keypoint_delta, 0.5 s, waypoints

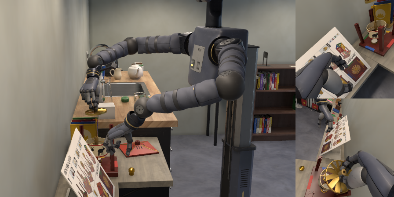R -232 442 1667, 15 99 -9, -27 -4 -96, 8, tips 15 36 124, 24 60 125, 6 59 125, -10 43 56, -22 42 51. L -99 532 1352, 3 99 13, 97 0 -26, 44, tips 15 -17 124, 23 -76 126, 6 -77 126, -10 -40 66, -22 -39 59. Base. Camera 735, 0 23 97, 100 -1 0

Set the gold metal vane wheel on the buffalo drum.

R504510473499500494505501509t501515495i498492497m500493497r500500500l500500500 L500499500496501502505501499t500500500m500500500r500499499l500500500 B500500500
